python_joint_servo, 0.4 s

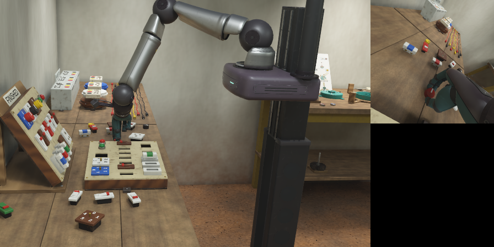R joints 33 79 27 86 80 -57 -32, 520 -207 20, 0 0 -100, 2 -100 0, 20, tips 15 28 125, 24 63 126, 6 63 125, -10 41 62, -20 39 56. Torso joints 849. Base. Camera 549 1355 559, -18 -94 -28, -98 17 6
arm.servo_j([0.570, 1.382, 0.471, 1.510, 1.400, -1.001, -0.556])
arm.gripper.move(0.020)
arm.move_thumb(0.015, 0.028, 0.125)
arm.move_index(0.024, 0.063, 0.126)
arm.move_middle(0.006, 0.063, 0.125)
arm.move_ring(-0.010, 0.041, 0.062)
arm.move_little(-0.020, 0.039, 0.056)
torso.move(0.849)
base.move(0.000, 0.000, 0.000)

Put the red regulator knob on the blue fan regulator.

arm.servo_j([0.576, 1.211, 0.502, 1.696, 1.319, -0.958, -0.633])
arm.gripper.move(0.005)
arm.move_thumb(0.017, 0.040, 0.122)
arm.move_index(0.023, 0.056, 0.124)
arm.move_middle(0.006, 0.059, 0.123)
arm.move_ring(-0.010, 0.041, 0.058)
arm.move_little(-0.021, 0.040, 0.052)
